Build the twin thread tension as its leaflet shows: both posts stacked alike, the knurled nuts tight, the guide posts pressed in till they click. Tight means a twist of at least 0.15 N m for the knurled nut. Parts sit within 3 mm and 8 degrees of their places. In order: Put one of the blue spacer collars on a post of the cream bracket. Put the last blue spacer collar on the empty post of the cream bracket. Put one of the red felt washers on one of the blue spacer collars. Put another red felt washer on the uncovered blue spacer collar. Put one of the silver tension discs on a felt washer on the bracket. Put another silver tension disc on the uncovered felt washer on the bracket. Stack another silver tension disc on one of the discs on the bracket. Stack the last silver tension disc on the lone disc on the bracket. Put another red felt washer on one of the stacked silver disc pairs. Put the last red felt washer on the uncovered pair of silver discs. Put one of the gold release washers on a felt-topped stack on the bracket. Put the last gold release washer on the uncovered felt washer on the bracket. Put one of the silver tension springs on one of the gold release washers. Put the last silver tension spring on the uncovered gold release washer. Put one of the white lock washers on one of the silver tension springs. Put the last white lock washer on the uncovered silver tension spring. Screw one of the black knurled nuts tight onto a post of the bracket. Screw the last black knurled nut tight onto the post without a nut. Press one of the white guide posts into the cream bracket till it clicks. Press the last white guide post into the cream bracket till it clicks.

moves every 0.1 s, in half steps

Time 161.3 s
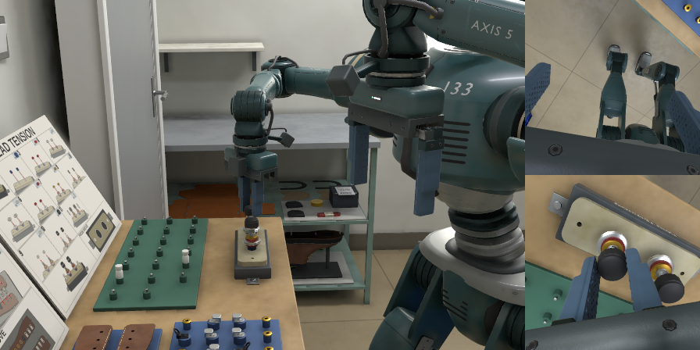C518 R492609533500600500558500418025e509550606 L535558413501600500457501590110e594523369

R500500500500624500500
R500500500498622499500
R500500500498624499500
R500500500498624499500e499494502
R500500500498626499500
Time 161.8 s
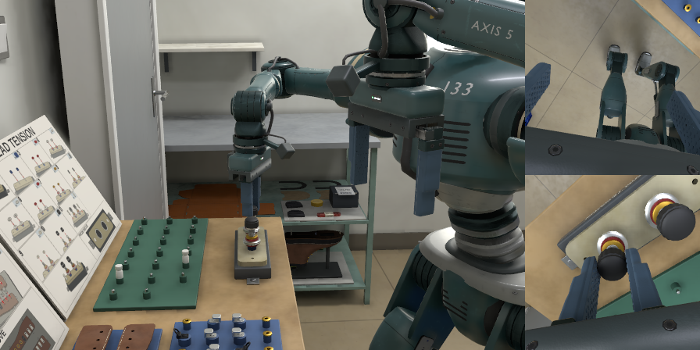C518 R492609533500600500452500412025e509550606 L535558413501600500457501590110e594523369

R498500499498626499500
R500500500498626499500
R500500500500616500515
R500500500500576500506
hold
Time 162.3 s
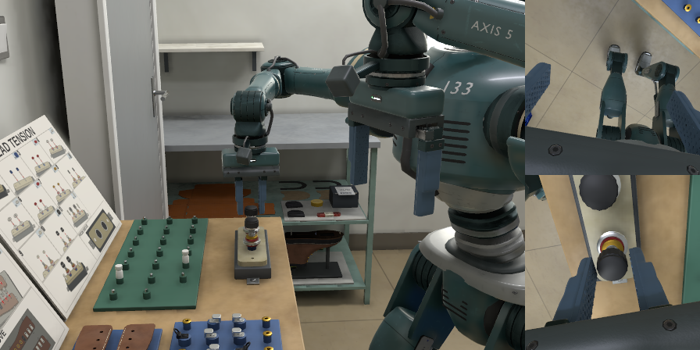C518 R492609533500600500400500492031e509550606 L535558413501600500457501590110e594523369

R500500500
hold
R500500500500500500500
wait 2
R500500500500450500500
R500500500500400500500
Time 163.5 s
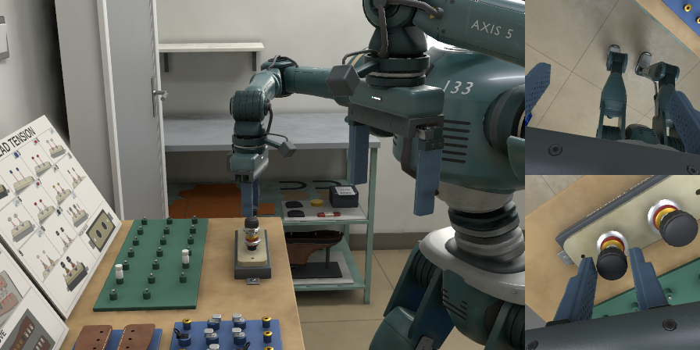C518 R492609533500600500484500401031e509550606 L535558413501600500457501590110e594522369

R500500500499374502500
R500500500499376502500
R500500500502376501500
R500500500502374501500
R500500500500374500500
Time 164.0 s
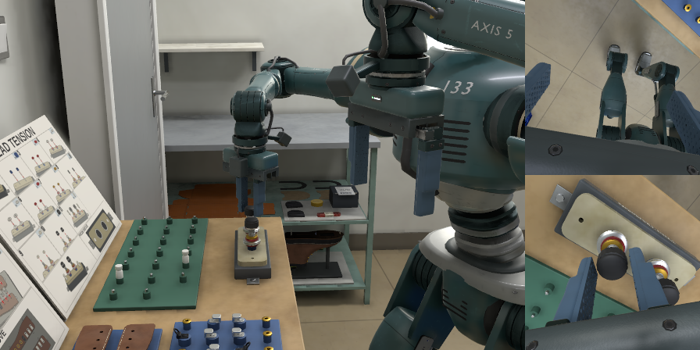C518 R492609533500600500582500443031e509550606 L535558413501600500457501590110e594522369

R500500500500374500500
R500500500500376500500
R500500500500376500500e502494501 Le502500501
R500500500500374500500
R500498500499374502500
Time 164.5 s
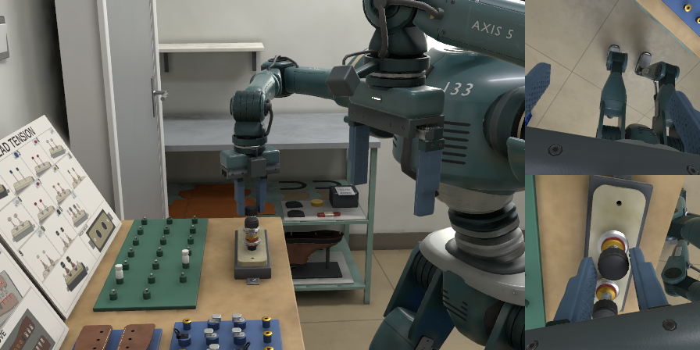C518 R492609533500600500587500549031e509550606 L535558413501600500457501590110e594522369

R502500501500374500500
R499500502500376500500
R500500500502374501500
R500500500502376501500
R500500500500376500500
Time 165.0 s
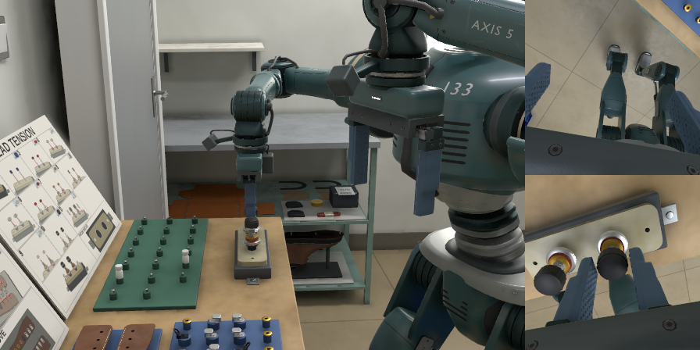C518 R492609533500600500493500600031e509550606 L535558413501600500457501590110e594522369

R498500499500374500500
R500500500500376500500e497494501
R500500500500376500500 Le496506498
R500500500499384502487
R500502500500424500500
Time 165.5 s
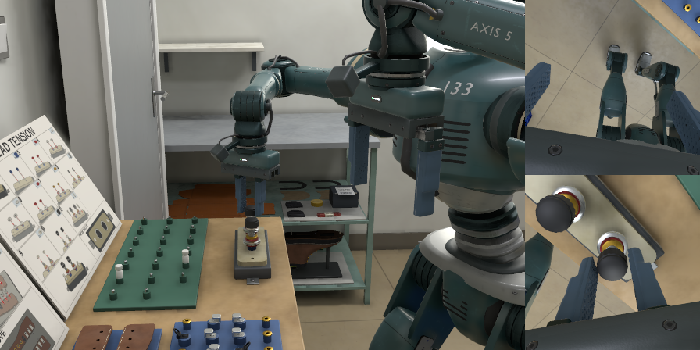C518 R492609533500600499409500542026e509550606 L535558413501600500457501590110e594523369

R500500500502470501500
hold
R500500500500508500500
R500500500500550500493
R500500500500596500504
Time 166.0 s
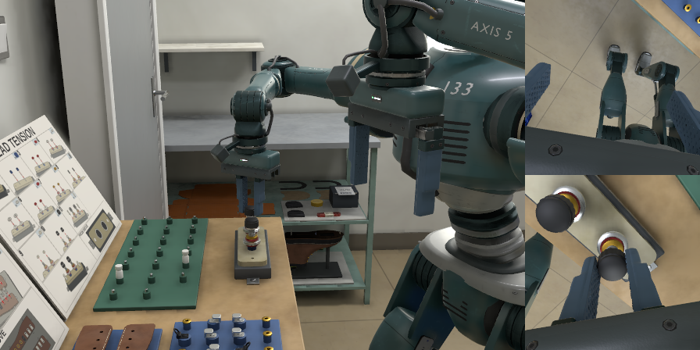C518 R492609533500600500418500557025e509550606 L535558413501600500457501590110e594523369

R500500500500620500500
R500500500500626500500
R500500500498626499500
R500500500498624499500
R500500500498622499500e499494502
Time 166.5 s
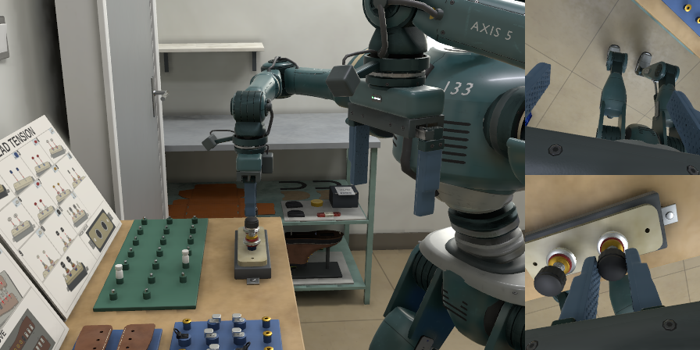C518 R492609533500600500516500599025e509550606 L535558413501600500457501590110e594523369

R500500500498624499500
R500500500498626499500
R500500500498626499500
R500500500498624499500
R500500500500624500500
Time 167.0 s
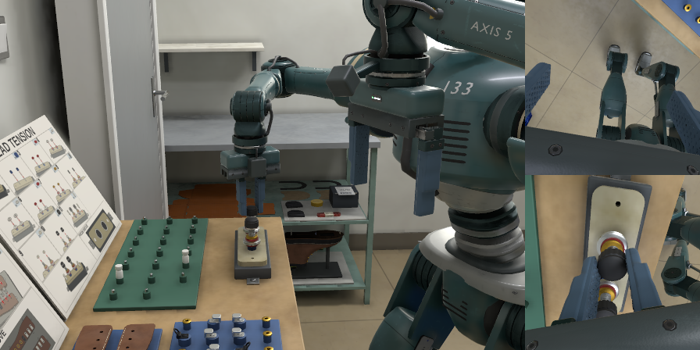C518 R492609533500600500596500529025e509550606 L535558413501600500457501590110e594523369

R500500500500624500500
R500500500500626500500
R500500500500626500500
R500500500500626500500e497496501
R498500499500626500500
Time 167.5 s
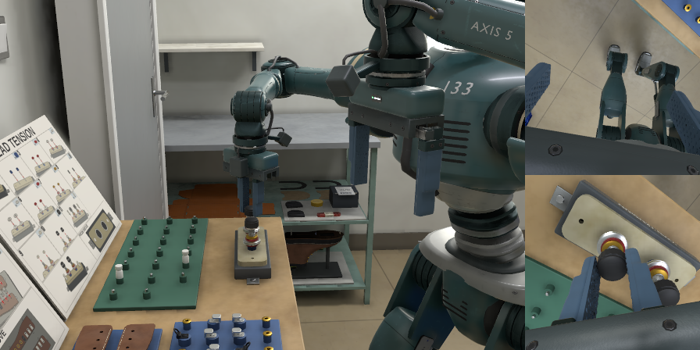C518 R492609533500600500567500426025e509550606 L535558413501600500457501590110e594523369

R498500499500624500500
R498500499498626499500
R498500499498626499500
R498500499498624499500
R498500499500626500500
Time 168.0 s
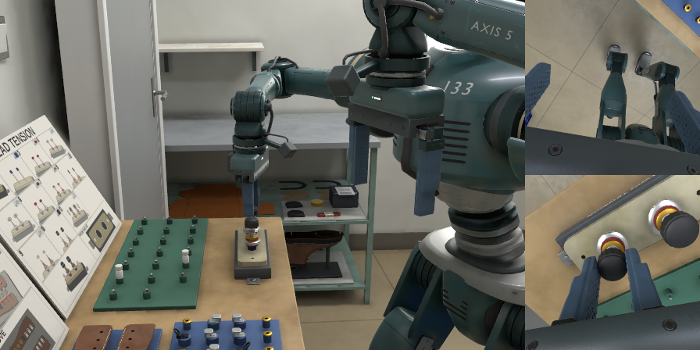C518 R492609533500600500462500407025e509550606 L535558413501600500457501590110e594523369

R498500499500624500500
R498500499500626500500e500494500 Le500502500
R498500499500624500500
R498500499500616500515
R500500500500576500507
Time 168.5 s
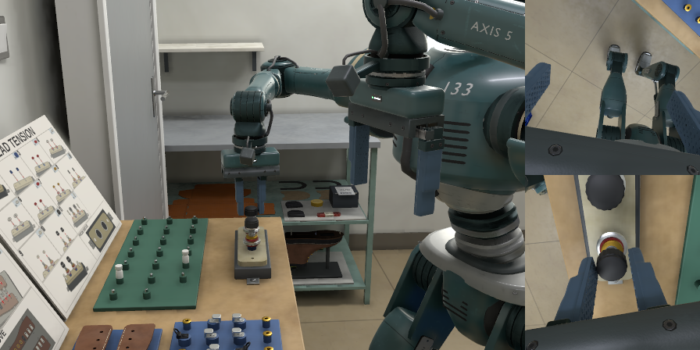C518 R492609533500600500401500489034e509550606 L535558413501600500457501590110e594523369

R500500500500530500500
hold
hold
hold
R500500500500452500500
R502500501500406500500
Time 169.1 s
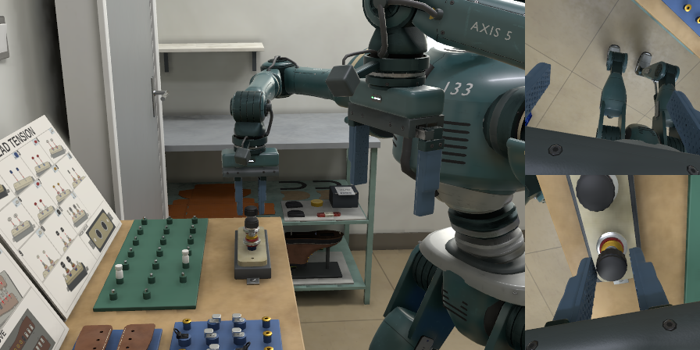C518 R492609533500600500401500483032e509550606 L535558413501600500457501590110e594523369

R502500501500384500500
R500502500500384500500
R500502500500384500500
R500500500500384500500
R500498500500384500500
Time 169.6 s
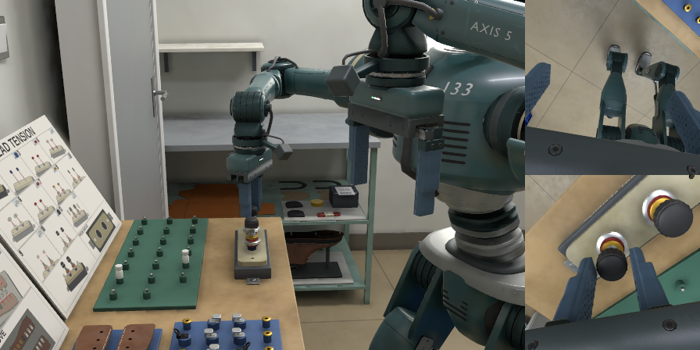C518 R492609533500600500466500406032e509551606 L535558413501600500457501590110e594523369

R500500500499384502500e499494502
R500500500499384502500
R500500500499384502500
R502500501502384501500
R500500500502384501500
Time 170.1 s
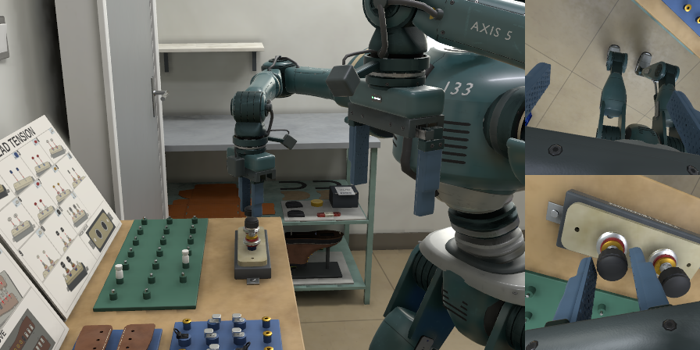C518 R492609533500600500564500423032e509550606 L535558413501600500457501590110e594523369

R500500500500384500500
R500500500500384500500
R500500500500384500500
R500500500500384500500
R500500500500384500500e499494502
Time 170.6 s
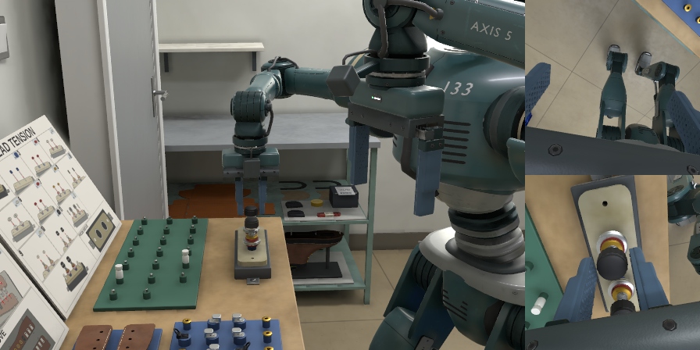C518 R492609533500600500598500517032e509550606 L535558413501600500457501590110e594523369

R499500502500384500500
R498500499499382502500
R500502500500384500500
R500500500502382501500
R500498500502392501487
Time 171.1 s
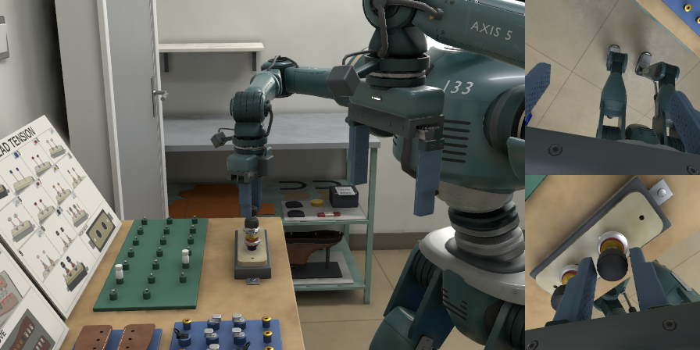C518 R492609533500600500534500594032e509550606 L535558413501600500457501590110e594523369

R500500500500430500500
hold
hold
R500502500500508500500
R500502500500546500492
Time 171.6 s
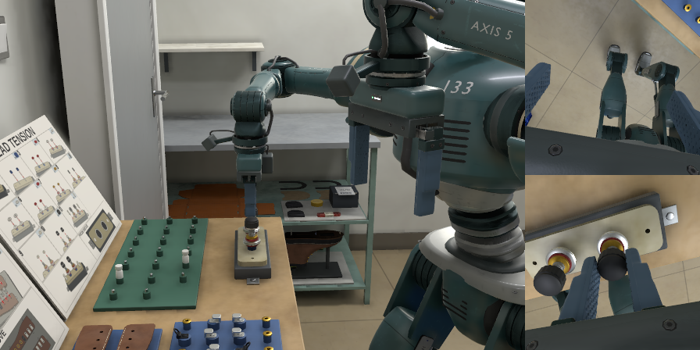C518 R492609533500600500505500600025e509550606 L535558413501600500457500590110e594523369

R500502500500586500500
R500502500498610499500
R500502500498616499500
R500502500498616499500e499496502
R500502500500614500500
